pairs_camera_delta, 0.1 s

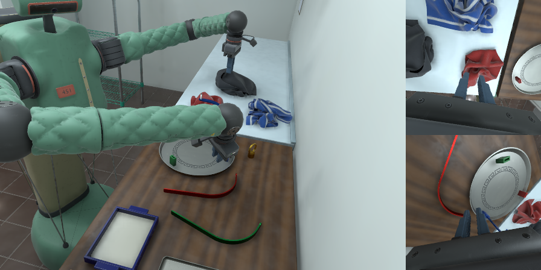R 48 69 965, -8 54 84, -55 -73 41, 14. L 123 -299 1333, -8 82 56, -36 50 -79, 22. Base. Camera 716, 8 -82 -56

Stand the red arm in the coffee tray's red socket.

R: position x=-9 y=+7 z=-10 rotation rx=-4.7 ry=-0.9 rz=+7.7 | L: position x=+0 y=+1 z=+1 rotation rx=-0.8 ry=+7.4 rz=+5.1 | base forward=+0 left=+0 turn_left=+0.0
